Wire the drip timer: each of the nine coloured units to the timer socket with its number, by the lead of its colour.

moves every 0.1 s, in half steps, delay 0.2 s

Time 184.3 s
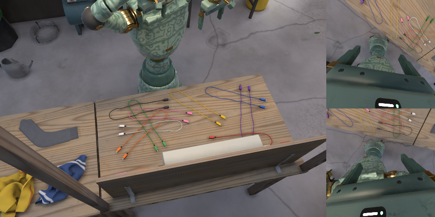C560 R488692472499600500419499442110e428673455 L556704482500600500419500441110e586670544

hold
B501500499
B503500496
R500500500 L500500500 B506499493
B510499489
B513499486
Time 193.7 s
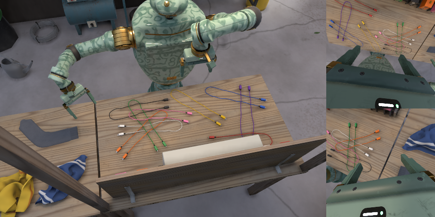C560 R403767398538585464431500428110e376753482 L535704407500600500402500481110e589670451

hold
R500498500
L497502501501500503500
L492508502503502507500
L484512501504504512500e508510491
L477516501506504519500e511514491
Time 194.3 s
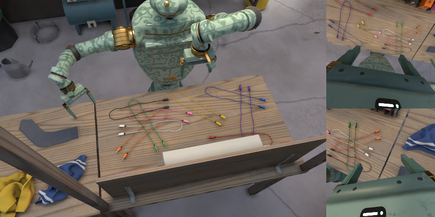C560 R402767398538585464431500428110e376753482 L534705407498600501402498481110e589671450

L469522503509504523500e515522486
L461524505511504530500e517528482
L454522507514502536500e521532480
L447516510517498543500e525538478
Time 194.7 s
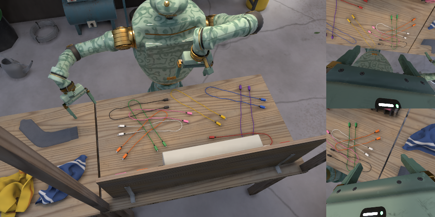C560 R403767398538585464431500428110e376753482 L529708407484599506402485484110e591673448

L439510514521494548500e527544478
L434502515526490554500e530552477
L433488513531486560500e532558478
L433470510538480565500e534564479
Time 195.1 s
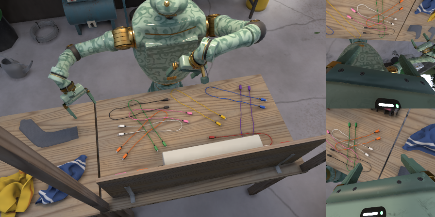C560 R403767398538585464431500428110e376753482 L515712410449584520415454475110e597684443

L442454504547474566500e534568482
L452440492556468567500e535572485
L469432474565462568500e537578489
Re502504497 L488428453575458568500e539582495
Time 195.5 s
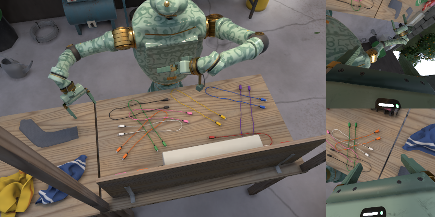C560 R403767398538585464431500428110e376753482 L502703411414543528449435443110e604698439

L511434430586456566500e538582502
L534448407595454563500
L554472392601456557500
L572506380608456554500
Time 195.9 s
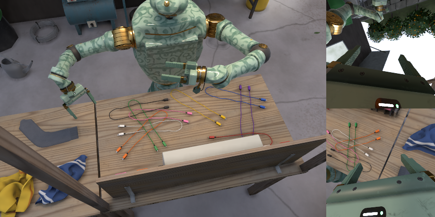C560 R403767398538585464431500428110e376754482 L503690396401487505499472404110e611714439

L583544378613458551500
L588584386617462546500
L590622400620464541500
L586652428617468534500e527564538
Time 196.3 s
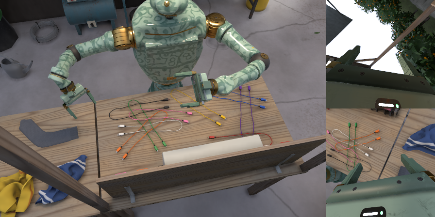C560 R403767398538585464431500428110e376754482 L517696374414468461523545414110e616728442

L577672458615472530500e523566540
L566690489616476526500e521562544
L560688519611478522500e520550545
L556682543606480519500e520540545
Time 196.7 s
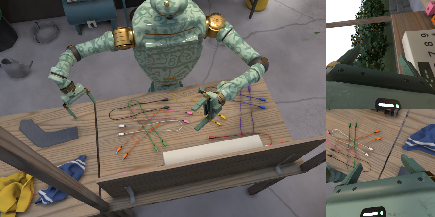C560 R403767398538585464431500428110e376754482 L536734362433506426515599495110e623745452

L552668562600482513500e519532542
L547652580594484508500e519526540
L539632595588486507500e517520538
L532610599580488504500e513516533
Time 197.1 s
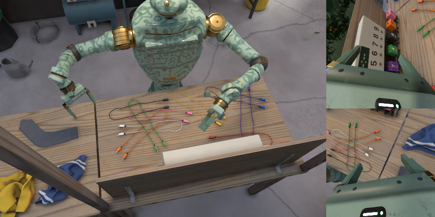C560 R403767398538585464431500428110e376754482 L546767372439547436501581558110e626752459

L529590600571492502500e511512530
L524572596560496500500e510510528
L520556588554498498500e509510526
L517540577546498497500e506506519
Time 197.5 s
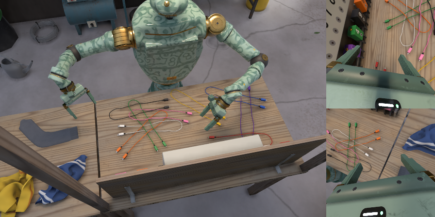C560 R403767398538585464431500428110e376754482 L553789393441573465493538592110e630756467

L515530566537500499500e506504516
L511520551527500499500e505502513
L508514537520500499500e503502509
L504508522513500499500e502500504
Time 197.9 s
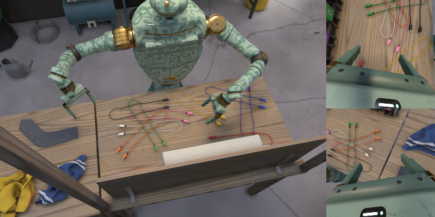C560 R403767398538585464431500428110e376754482 L557798411442581490491506599110e632758473

L503502509
L501500503
hold
hold
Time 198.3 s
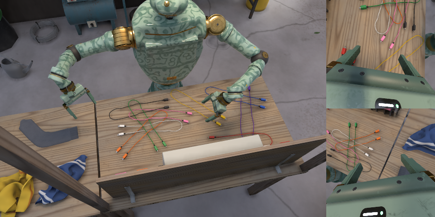C560 R403767398538585464431500428110e376754482 L558799414443582495491500600110e632758474

L505502475500500500460
L512504447500500500460
L515512421500502500460
L519520404500500500463
L521530398498500499500
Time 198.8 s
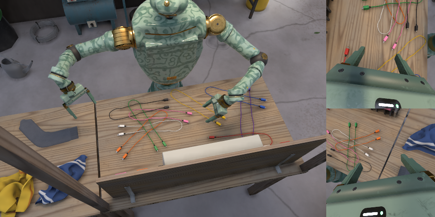C560 R403767398538585464431500428110e376754482 L559800406443582495492500600070e628759468

L522538397
L522546401
L520550410
L511548445499498497500
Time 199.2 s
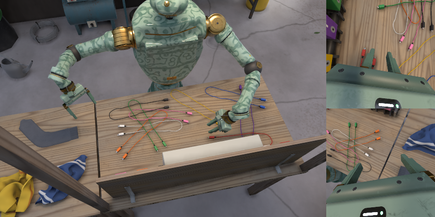C560 R403767398538585464431500428110e376754482 L564807384442582496493500600034e616761453

L506542477
L503526495
L501514498
hold
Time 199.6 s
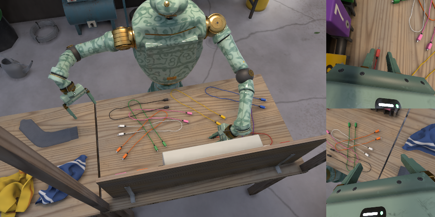C560 R402767398538585464431500428110e376754482 L566815375443582496492499600034e608762447

L500502500
hold
L502500501
hold
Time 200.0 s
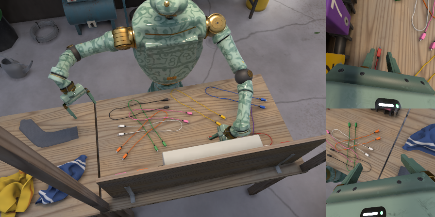C560 R403767398538585464431500428110e376754482 L566817374443582496492500600034e608763447

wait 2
L493530500500504500494
L485560497
L487560498500504500500
L496540499
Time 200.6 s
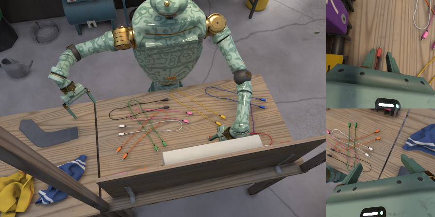C560 R403767398538585464431500428110e376754482 L565822374443582497494500600028e606764447

L500524500
L500514500
hold
hold
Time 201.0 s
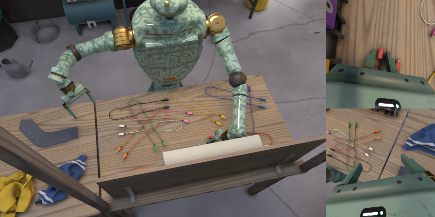C560 R403767398538585464431500428110e376754482 L564830374443582497495500600028e600767445

L502500501500500500472
hold
L500500500
hold
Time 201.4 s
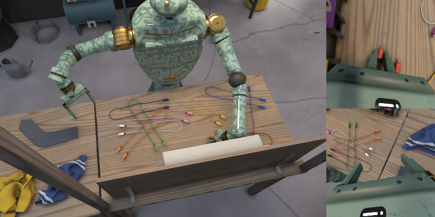C560 R403767398538585464431500428110e376754482 L564830374443582497495500600013e600767445

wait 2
L509480501
L516456501498496499500
L522430500498480499500
L522414503499462502500
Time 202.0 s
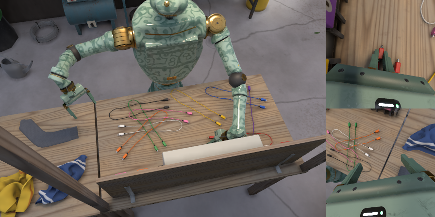C560 R402767398538585464431500428110e376754482 L565827374443582497494500600012e603766446

L515410503501446503500
L505416503501438503500
L498422503501434503500
L498424503499432504500
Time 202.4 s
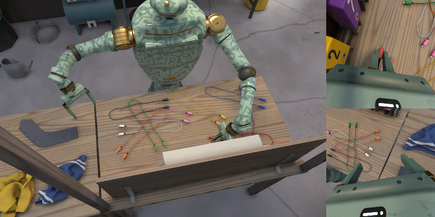C560 R403767398538585464431500428110e376754482 L569810374448582479464501593012e618762456

L501426503499430504500
L502430504501430503500
L501432506502430501500
L501434506502432501500
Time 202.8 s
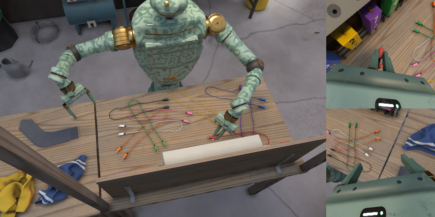C560 R403767398538585464431500428110e376754482 L569795375464582455423501563012e626756461

L502436504502432501500
L503442502501430503500
L503464488501434503500
L508490471502440501500
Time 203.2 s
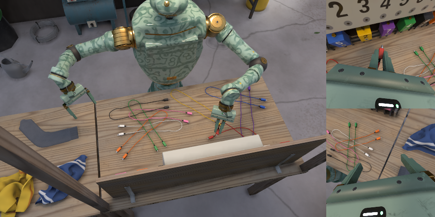C560 R403767398538585464431500428110e376754482 L569782375487582444403501524012e625752457

L509510465502460501500
L508518467500480500500
L506514480500492500500
L502508489
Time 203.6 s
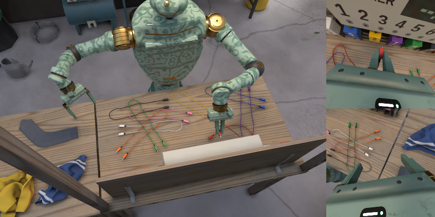C560 R402767398538585464431500428110e376754482 L571779370511582443402500482012e617750447

L501504496
hold
hold
hold
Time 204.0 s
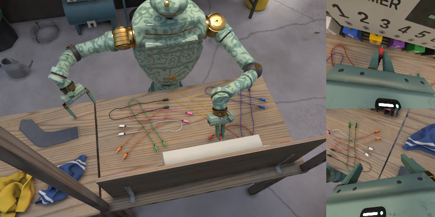C560 R403767398538585464431500428110e376754482 L571781367512582444402500480012e616750447

hold
L506498487
L514496473
L517494468
L516494470499498502500
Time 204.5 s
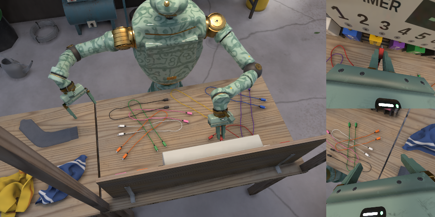C560 R403767398538585464431500428110e376754482 L572781365512582444402500480012e616750447

L510498475
L507502478500500500500
L505502479
L505500479
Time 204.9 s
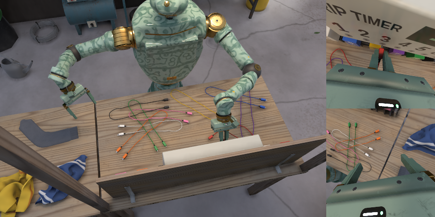C560 R403767398538585464431500428110e376754482 L575781359512582444402500479012e613749444

L506500477
L506500473
L508500474
L505500482
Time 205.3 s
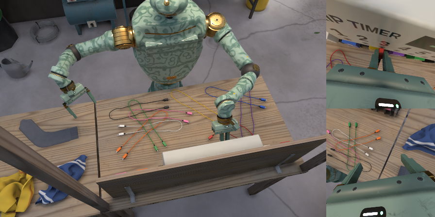C560 R403767399538585463431500428110e376754482 L576781356511583445402500479013e611749443

L504500491
L503500499
L502500501
hold
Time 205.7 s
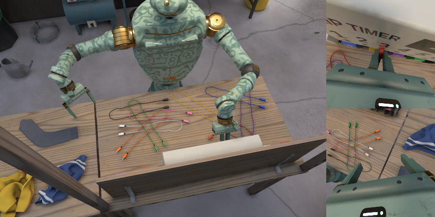C560 R402767398538585464431500428110e376754482 L576781356511583445402500479012e612749443

hold
hold
L500498500500500500515
hold
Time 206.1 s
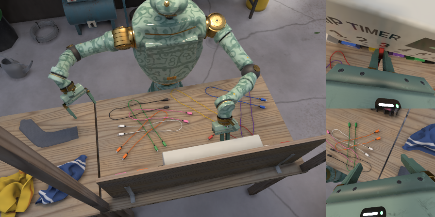C560 R402767398538585464431500428110e376754482 L576781356512582444402500479012e612749443

hold
hold
L499498504
L496484517
L494466534500502500500
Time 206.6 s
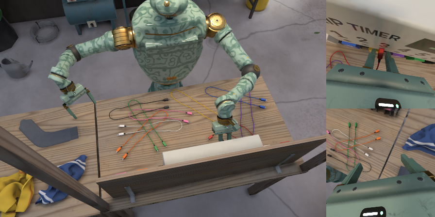C560 R403767398538585464431500428110e376754482 L576780356512582444402500479027e612749443

L489450558498512499500
L482448580500526500500
L477468601500542500500
L473500615500554500480
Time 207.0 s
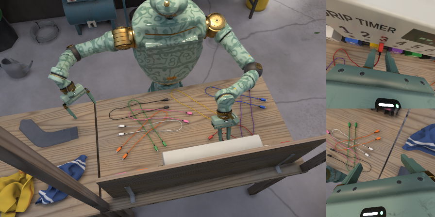C560 R402767398538585464431500428110e376754482 L574774363510582443401500483027e616747446

L474536613500560500500
L476564602501560498500
L481592577501558498500
L485612550500556500500
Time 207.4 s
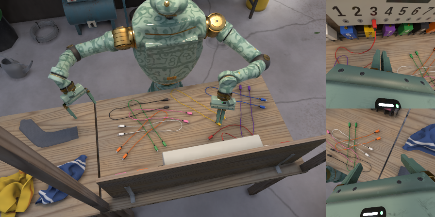C560 R403767398538585464431500428110e376754482 L568775388486581444403500524005e631750465

L493622524500554500500
L499622504500550500500
L506610477500540500500
L510592456500530500500
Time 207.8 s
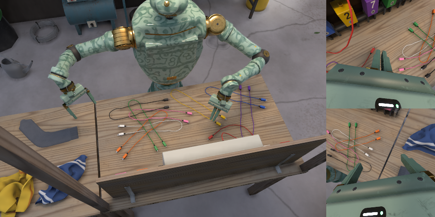C560 R403767398538585464431500428110e376754482 L566799397466582454420500561005e633759476

L511562452498518499500
L508534460498508499500
L505514475
L505506486
